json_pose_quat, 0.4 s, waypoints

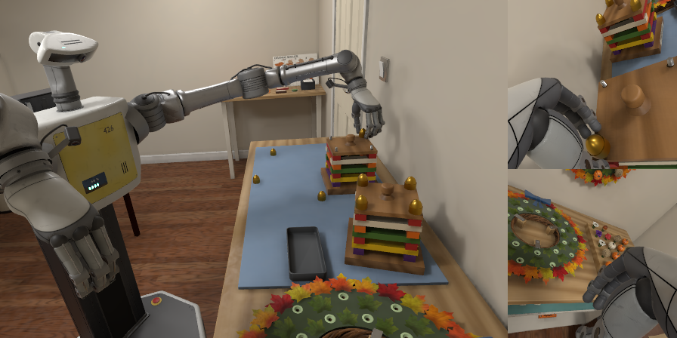R 544 -341 260, 0 0 -100, 98 -17 0, 30, tips 15 28 134, 25 73 135, 7 74 135, -11 74 132. L 732 578 172, -1 0 -100, -78 63 1, 36, tips 14 -25 134, 25 -77 136, 7 -77 136, -12 -77 131. Base. Camera 928 -536 558, -46 79 -42, 88 47 -8
{"right": {"position": [0.544, -0.341, 0.260], "rotation": [0.002, 0.766, 0.642, -0.001], "gripper": 0.030, "thumb": [0.015, 0.028, 0.134], "index": [0.025, 0.073, 0.135], "middle": [0.007, 0.074, 0.135], "ring": [-0.011, 0.074, 0.132]}, "left": {"position": [0.732, 0.578, 0.172], "rotation": [0.002, 0.431, -0.902, -0.003], "gripper": 0.036, "thumb": [0.014, -0.025, 0.134], "index": [0.025, -0.077, 0.136], "middle": [0.007, -0.077, 0.136], "ring": [-0.012, -0.077, 0.131]}, "base": [0.000, 0.000, 0.000]}

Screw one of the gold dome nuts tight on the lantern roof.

{"right": {"position": [0.543, -0.340, 0.261]}, "left": {"position": [0.731, 0.578, 0.173], "rotation": [0.001, 0.685, -0.728, -0.001]}, "base": [0.000, 0.000, 0.001]}
